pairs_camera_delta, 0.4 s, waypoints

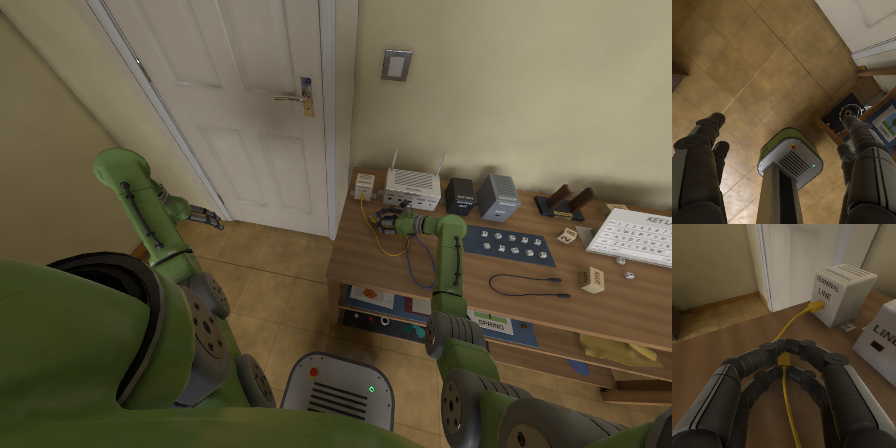R 163 -20 841, -69 -13 72, 62 -63 47, 0, tips 18 -3 145, 18 6 146, -18 9 147, -18 -9 147. L -417 28 655, 2 54 84, 85 -45 27, 126, tips 18 74 147, 18 -74 147, -18 -74 147, -18 74 147. Base. Camera 706, 0 -60 -80

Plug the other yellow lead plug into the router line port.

R: position x=-29 y=-23 z=-8 rotation rx=-0.1 ry=+10.5 rz=+13.8 thumb thumb_x=+0 thumb_y=+31 thumb_z=-23 index index_x=+0 index_y=-43 index_z=-36 middle middle_x=+0 middle_y=-46 middle_z=-37 ring ring_x=+0 ring_y=+46 ring_z=-38 | L: position x=+0 y=+0 z=+0 | base forward=+0 left=+0 turn_left=+0.0
